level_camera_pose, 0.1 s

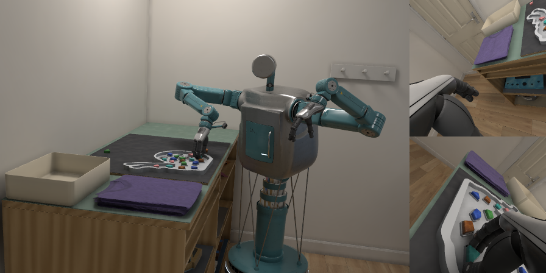R 6 520 2003, 0 100 0, -51 0 -86, 25, tips 15 26 124, 24 66 126, 7 66 125. L 401 326 1637, 0 100 0, 79 0 62, 96, tips 15 12 123, 24 -105 124, 6 -106 125. Base. Camera 1406, 1 21 98, 100 -5 0
R502630751500600500449500414025t500500500i500500500m500500500 L600582659500600500579500562096t500500500i500500500m500500500 B500500500

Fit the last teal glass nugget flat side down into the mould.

R502631751500600500449500414030t500498500i500504500m500504500
